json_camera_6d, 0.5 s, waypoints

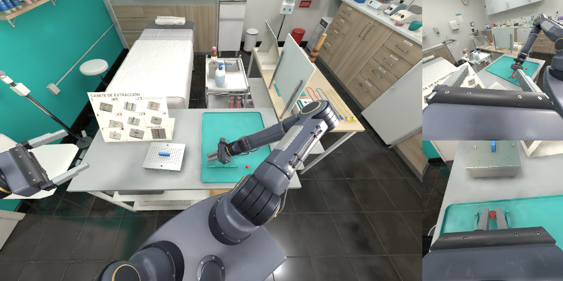R -7 98 843, -79 36 50, -1 -82 57, 15. L -380 26 409, 68 -50 53, 66 73 -18, 110. Base. Head -32 55. Camera 787, 0 -57 -82
{"right": {"position": [-0.007, 0.098, 0.843], "rotation": [-0.618, -0.444, -0.648, -0.011, -0.820, 0.573], "gripper": 0.015}, "left": {"position": [-0.380, 0.026, 0.409], "rotation": [0.302, -0.475, -0.827, 0.664, 0.727, -0.176], "gripper": 0.110}, "base": [0.000, 0.000, 0.000], "head": [-0.551, 0.963]}

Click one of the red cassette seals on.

{"right": {"position": [-0.077, 0.047, 0.808], "rotation": [-0.600, -0.562, -0.569, 0.228, -0.802, 0.552], "gripper": 0.000}, "left": {"position": [-0.380, 0.026, 0.409], "rotation": [0.302, -0.474, -0.827, 0.664, 0.727, -0.175], "gripper": 0.110}, "base": [0.000, 0.000, 0.000], "head": [-0.551, 0.963]}
